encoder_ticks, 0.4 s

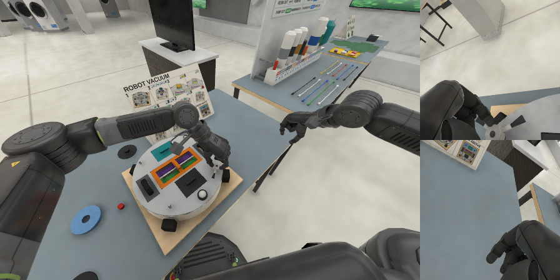R joints 77 94 -73 123 78 -56 23, 396 -390 983, 0 0 -100, 98 17 0, 21, tips 15 22 124, 15 72 125, 6 44 74, -10 40 66, -22 39 60. L joints 86 14 -88 95 108 -63 -44, 348 -97 940, 0 1 -100, 48 88 1, 9, tips 15 -31 124, 16 -66 125, 7 -45 62, -10 -43 56, -22 -42 51. Torso joints 291. Base. Head -11 46. Camera 91 -19 1379, 65 -14 -75, -20 -98 1
2923,3115,1215,3446,2932,1412,2314,21,15,22,124,15,72,125,6,44,74,-10,40,66,-22,39,60,3028,2209,1043,3130,3281,1337,1553,9,15,-31,124,16,-66,125,7,-45,62,-10,-43,56,-22,-42,51,291,0,0,2048,1917,2570

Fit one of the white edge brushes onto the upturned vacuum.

2923,3115,1215,3446,2932,1412,2314,20,15,22,124,15,72,125,6,43,73,-10,40,66,-21,40,59,3013,2209,1036,3127,3269,1346,1546,0,17,-47,119,18,-50,120,7,-45,63,-10,-42,56,-21,-41,51,291,0,0,2048,1917,2570
